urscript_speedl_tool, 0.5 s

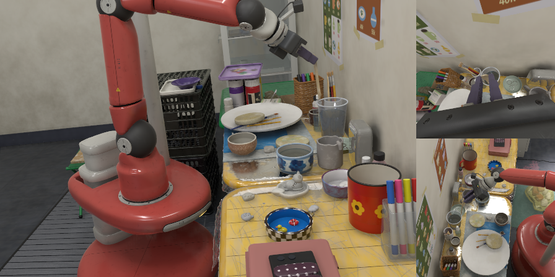R 245 255 1144, 71 63 32, 31 14 -94, 15. Camera 1010, -5 37 93, 99 12 0

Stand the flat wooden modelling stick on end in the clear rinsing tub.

speedl(in_tool([0.050, -0.025, 0.043, -0.02, 0.01, -0.29]), a=5)
rq_move(254)
